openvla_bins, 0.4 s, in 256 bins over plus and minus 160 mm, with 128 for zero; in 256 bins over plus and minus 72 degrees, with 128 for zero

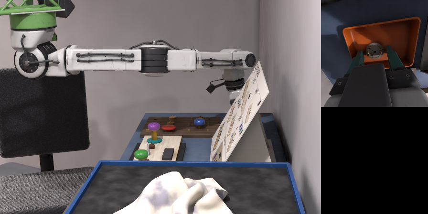R 284 51 1893, 19 95 23, -13 26 -96, 62. Base. Camera 572, -3 -97 -26

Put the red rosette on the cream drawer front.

119 91 117 128 128 128 168 128 128 128
